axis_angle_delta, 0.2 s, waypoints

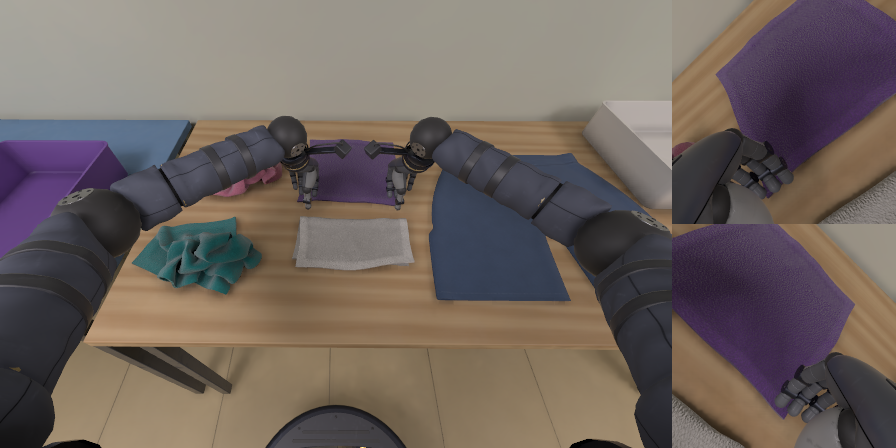R 632 -148 853, -25 0 -97, 97 9 -25, 39, tips 15 20 124, 21 74 126, 4 74 125, -13 75 122, -28 76 109. L 634 63 855, -24 1 -97, -96 11 24, 38, tips 15 -20 125, 21 -74 126, 4 -74 125, -13 -74 122, -28 -76 109. Base. Head 0 52. Camera 126 0 1393, 62 0 -78, 0 -100 0

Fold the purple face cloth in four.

right position: 3.3 0.1 1.6; rotation: -0.05 -0.94 -0.34 10.8; gripper: 5.7; thumb: 0.1 -1.1 0.0; index: 0.0 1.0 0.0; middle: 0.0 1.1 0.0; ring: 0.0 1.0 0.0; little: 0.0 1.1 0.0
left position: 3.9 0.1 1.6; rotation: -0.05 -0.99 -0.10 10.1; gripper: 5.6; thumb: 0.0 1.0 0.0; index: 0.0 -1.0 0.0; middle: 0.0 -1.0 0.0; ring: 0.0 -1.0 0.0; little: 0.0 -1.0 0.0
base: 0.0 0.0 0.0
head: -0.1 -0.1
